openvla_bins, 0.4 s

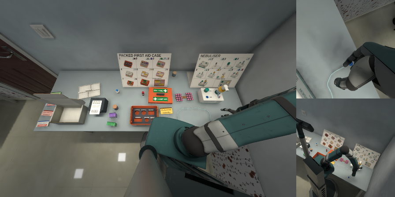R 551 110 728, -26 -18 95, 23 95 24, 22, tips 15 21 124, 15 72 125, 6 43 75. Base. Camera 822, 0 -40 -92

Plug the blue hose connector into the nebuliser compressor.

126 144 130 107 116 180 58 128 128 128 128 128 128 128 128 128 128 128 128
